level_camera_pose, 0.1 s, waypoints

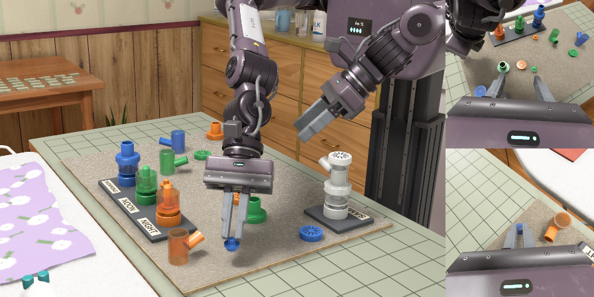R 19 449 827, -12 76 -63, -98 -1 18, 10. L 154 346 1043, -71 70 1, 1 0 100, 58. Base. Camera 1371, 0 35 94, 100 -1 0
R505612457488576437402499518010 L539587511429570501501500600058 B500500500

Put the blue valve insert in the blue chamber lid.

R492600472488577437402500518008 L539586511429570501500500600058
